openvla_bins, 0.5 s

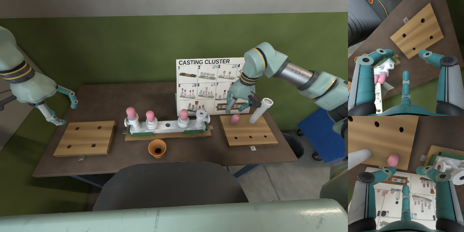R 272 -41 611, 0 60 80, -96 -23 17, 51, tips 0 -34 146, 29 17 147, -29 17 147. L -387 -11 456, 0 60 80, -100 -5 4, 63, tips 0 40 146, 34 -19 146, -34 -20 146. Base. Head -3 53. Camera 612, 0 -60 -80

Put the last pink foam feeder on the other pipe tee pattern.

148 141 148 128 130 132 92 128 128 128 128 128 128 128 128 128 128 128 128 128 128 128 112 128 128 128 128 128 128 128 128 128 128 128 128 128 128
